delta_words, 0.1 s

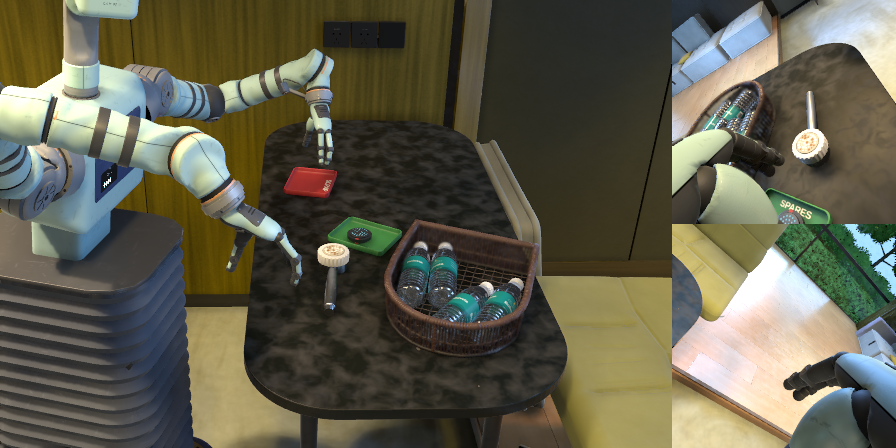R -90 668 1081, 0 100 -1, 97 0 -23, 81, tips 13 -10 103, 18 89 104, 3 90 105. L -30 827 1882, -18 98 -2, -45 -6 89, 81, tips 13 10 103, 18 -89 104, 3 -90 105. Base. Camera 1041, 1 48 88, 100 -3 0

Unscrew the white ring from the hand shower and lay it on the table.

R right 0 tipaway 0 L right 22 down 32 near 66 tipnear 2 cw 22 tipright 3 B500500500
